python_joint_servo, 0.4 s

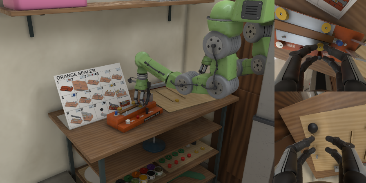R joints 25 -26 82 60 112 157 22, 422 -359 135, 0 0 -100, 43 90 0, 28, tips 18 -22 146, 18 22 146, -18 22 147, -18 -22 147. L joints -3 -8 74 40 131 134 -122, 530 171 93, 0 0 -100, 24 -97 0, 14, tips 18 15 147, 18 -15 146, -18 -14 146, -18 14 147. Torso joints 714. Base. Camera -373 1157 716, 64 -67 -38, -73 -69 -1
right.servo_j([0.444, -0.453, 1.435, 1.042, 1.961, 2.738, 0.387])
right.gripper.move(0.028)
right.move_thumb(0.018, -0.022, 0.146)
right.move_index(0.018, 0.022, 0.146)
right.move_middle(-0.018, 0.022, 0.147)
right.move_ring(-0.018, -0.022, 0.147)
left.servo_j([-0.056, -0.139, 1.287, 0.697, 2.283, 2.331, -2.137])
left.gripper.move(0.014)
left.move_thumb(0.018, 0.015, 0.147)
left.move_index(0.018, -0.015, 0.146)
left.move_middle(-0.018, -0.014, 0.146)
left.move_ring(-0.018, 0.014, 0.147)
torso.move(0.714)
base.move(0.000, 0.000, 0.000)

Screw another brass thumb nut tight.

right.servo_j([0.444, -0.452, 1.433, 1.043, 1.961, 2.737, 0.387])
right.move_middle(-0.018, 0.023, 0.147)
left.servo_j([-0.076, -0.044, 1.103, 0.838, 2.212, 2.428, -1.261])
left.gripper.move(0.015)
left.move_thumb(0.018, 0.016, 0.147)
left.move_index(0.018, -0.016, 0.147)
left.move_middle(-0.018, -0.015, 0.147)
left.move_ring(-0.018, 0.016, 0.147)
